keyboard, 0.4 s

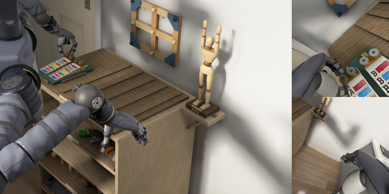R -40 852 1114, 0 100 0, 84 0 55, 96, tips 15 -12 123, 21 106 124, 4 106 125, -13 107 122, -28 104 102. L -329 1032 2042, 0 100 0, -81 0 -59, 30, tips 17 -24 125, 21 -69 126, 5 -69 125, -10 -41 62, -21 -39 56. Base. Camera 1109, 2 53 85, 100 -4 0

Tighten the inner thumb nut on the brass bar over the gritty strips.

L> d11 r18 s11 q7 x1 thumb -1 -1 0 index 1 0 0 middle 1 0 0 ring 0 0 1 little 0 0 4
